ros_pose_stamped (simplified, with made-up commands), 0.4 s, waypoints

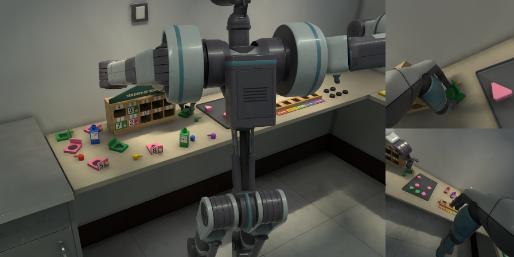R 386 -513 326, -1 0 -100, 97 23 -1, 119, tips 21 -14 152, 30 130 154, 6 130 155. L 704 57 34, -1 1 -100, -80 -60 0, 21, tips 21 -29 153, 23 -87 154, 9 -55 79. Camera -1004 349 897, 85 -16 -49, -18 -98 2
right_pose: {position: {x: 0.3859, y: -0.5130, z: 0.3259}, orientation: {x: -0.620, y: -0.784, z: 0.002, w: 0.003}}
right_gripper: {position: 0.1190}
right_thumb: {thumb_x: 0.0213, thumb_y: -0.0136, thumb_z: 0.1519}
right_index: {index_x: 0.0299, index_y: 0.1296, index_z: 0.1536}
right_middle: {middle_x: 0.0058, middle_y: 0.1303, middle_z: 0.1545}
left_pose: {position: {x: 0.7041, y: 0.0566, z: 0.0338}, orientation: {x: -0.893, y: 0.450, z: 0.007, w: 0.001}}
left_gripper: {position: 0.0211}
left_thumb: {thumb_x: 0.0212, thumb_y: -0.0294, thumb_z: 0.1531}
left_index: {index_x: 0.0226, index_y: -0.0867, index_z: 0.1545}
left_middle: {middle_x: 0.0087, middle_y: -0.0552, middle_z: 0.0791}

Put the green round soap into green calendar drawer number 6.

right_pose: {position: {x: 0.3857, y: -0.5129, z: 0.3259}, orientation: {x: -0.622, y: -0.783, z: 0.003, w: 0.003}}
right_thumb: {thumb_x: 0.0212, thumb_y: -0.0135, thumb_z: 0.1519}
right_index: {index_x: 0.0300, index_y: 0.1295, index_z: 0.1536}
right_middle: {middle_x: 0.0057, middle_y: 0.1302, middle_z: 0.1545}
left_pose: {position: {x: 0.7041, y: 0.0568, z: 0.0336}, orientation: {x: -0.893, y: 0.450, z: 0.001, w: -0.001}}
left_gripper: {position: 0.0297}
left_thumb: {thumb_x: 0.0212, thumb_y: -0.0244, thumb_z: 0.1531}
left_index: {index_x: 0.0214, index_y: -0.0920, index_z: 0.1545}
left_middle: {middle_x: 0.0087, middle_y: -0.0552, middle_z: 0.0861}
